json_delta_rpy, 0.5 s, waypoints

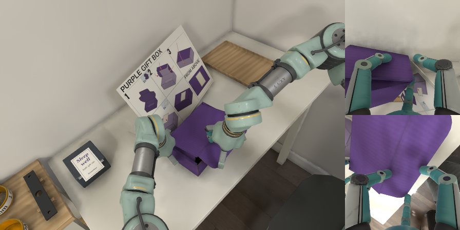R 475 12 116, 28 -1 -96, -96 -2 -28, 79, tips 0 -35 144, 43 25 147, -41 41 146. L 623 124 56, 17 -23 -96, 61 79 -8, 62, tips 0 36 146, 32 -18 146, -45 1 144. Base. Camera 210 345 798, 54 -36 -76, -67 -73 -13

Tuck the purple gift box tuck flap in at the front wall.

{"right": {"position": {"x": -6.1, "y": 1.9, "z": -22.5}, "rotation": {"roll": 0.7, "pitch": 15.9, "yaw": -1.3}, "grip": 0.60, "thumb": {"thumb_x": 0.0, "thumb_y": -16.8, "thumb_z": 3.3}, "index": {"index_x": 0.2, "index_y": 0.1, "index_z": 0.0}, "middle": {"middle_x": -2.1, "middle_y": -23.8, "middle_z": -0.1}}, "left": {"position": {"x": -11.0, "y": -6.9, "z": -0.1}, "rotation": {"roll": 0.0, "pitch": -0.2, "yaw": -2.9}, "grip": 0.41, "thumb": {"thumb_x": 0.0, "thumb_y": 0.1, "thumb_z": 0.0}, "index": {"index_x": -0.8, "index_y": 0.4, "index_z": 0.0}, "middle": {"middle_x": 30.6, "middle_y": -36.6, "middle_z": -2.1}}}
